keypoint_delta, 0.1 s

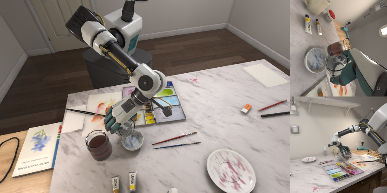R -117 507 365, -34 92 20, -73 -12 -68, 69, tips 17 6 125, 21 90 125, 4 90 126, -13 86 122, -28 81 109. Camera 577, -3 70 71, 100 5 0

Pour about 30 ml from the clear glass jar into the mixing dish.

R498497502493501486513504506t502548488i499471497m501482498r501494500l500500500
